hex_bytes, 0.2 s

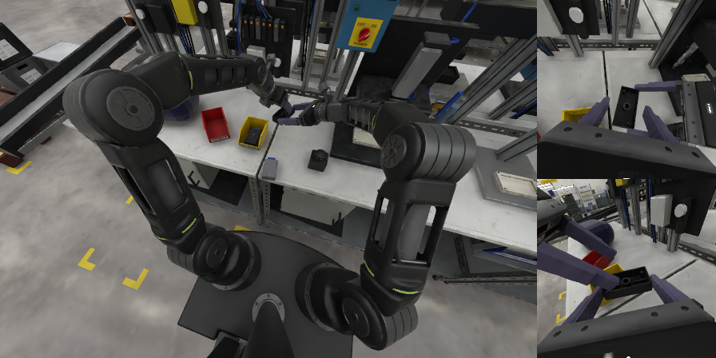R 86 515 615, -68 51 53, 62 0 79, 99. L 50 472 617, 37 79 49, 79 0 -61, 71. Camera 687, 0 86 50, 100 0 0

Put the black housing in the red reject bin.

8277EF8238167FB7F12727F97FD8388047F97F55A7
